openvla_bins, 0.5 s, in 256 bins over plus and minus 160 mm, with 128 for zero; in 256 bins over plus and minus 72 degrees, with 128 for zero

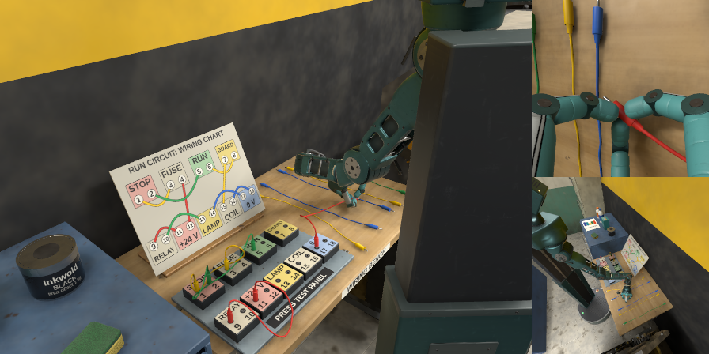R 293 75 1349, 51 67 54, -80 60 2, 10, tips 0 -11 133, 12 7 136, -13 7 136. Base. Camera 757, -4 -87 -48

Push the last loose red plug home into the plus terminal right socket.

128 119 123 128 128 128 0 128 128 128 128 128 128 128 128 128 128 128 128
